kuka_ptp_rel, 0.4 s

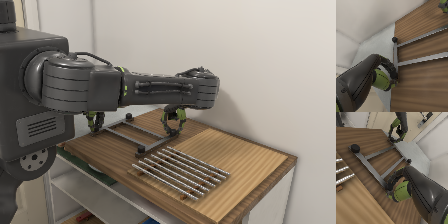R joints 80 20 -93 52 124 -74 -86, 547 -80 36, 0 0 -100, -34 94 0, 22, tips 15 28 125, 24 65 126, 6 65 125, -10 40 66, -21 39 60. L joints 75 39 -101 135 35 -104 120, 369 146 35, 0 0 -100, -91 -42 0, 23, tips 15 -27 124, 24 -65 125, 6 -65 125, -10 -40 66, -22 -39 59. Torso joints 404. Base. Camera -285 -731 524, 72 59 -37, 65 -76 4

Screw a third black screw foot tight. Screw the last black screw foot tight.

R: PTP_REL {A1 2.71, A2 9.46, A3 -6.03, A4 18.44, A5 -4.26, A6 22.03, A7 28.52}
R: GRIP(2.5)
R: SET_thumb({thumb_x 2.8, thumb_y 23.6, thumb_z -10.1})
R: SET_index({index_x -2.7, index_y -11.9, index_z -4.8})
R: SET_middle({middle_x 0.0, middle_y -9.6, middle_z -4.5})
R: SET_ring({ring_x 0.0, ring_y 0.0, ring_z -3.0})
R: SET_little({little_x 0.8, little_y 0.0, little_z -3.1})
L: PTP_REL {A1 5.69, A2 12.80, A3 -7.34, A4 3.39, A5 -7.41, A6 28.18, A7 -28.47}
L: GRIP(3.7)
L: SET_thumb({thumb_x 2.4, thumb_y -20.0, thumb_z -6.7})
L: SET_index({index_x -0.9, index_y 11.6, index_z -3.9})
L: SET_middle({middle_x 0.0, middle_y 8.8, middle_z -3.7})
L: SET_ring({ring_x 0.0, ring_y 0.0, ring_z -3.1})
L: SET_little({little_x 1.0, little_y -0.6, little_z -2.9})
SET_torso({t1 1.0})
